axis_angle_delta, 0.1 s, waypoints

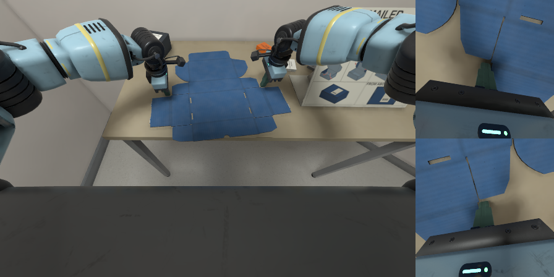R 705 -248 13, 17 2 -99, 98 14 17, 0. L 651 174 13, 17 2 -98, -98 -12 -18, 0. Base. Head 0 62. Camera 199 0 444, 47 0 -88, 0 -100 0

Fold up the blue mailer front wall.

right position: -2.3 0.2 -0.2; rotation: 0.61 -0.42 -0.67 0.8
left position: -1.4 0.4 -0.1; rotation: 0.04 -0.97 0.25 0.2; gripper: 0.0
base: 0.0 0.0 0.0
head: -1.0 -0.7
